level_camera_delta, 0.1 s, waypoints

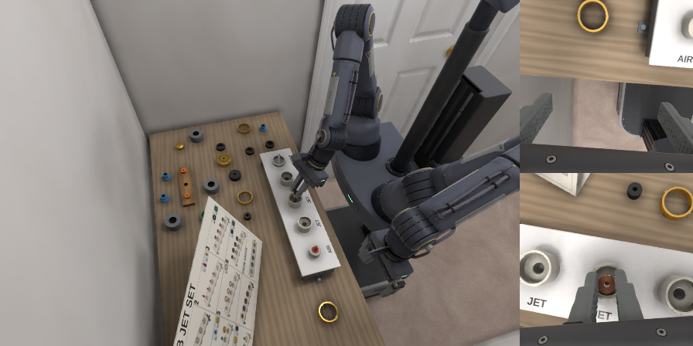R 124 859 583, -37 91 -21, -50 -1 87, 17. L 301 805 298, -8 100 -2, -25 0 97, 110. Base. Camera 1812, 0 79 61, 100 0 0

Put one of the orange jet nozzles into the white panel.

R500506499500500500484 L500500500500500501500 B501500500
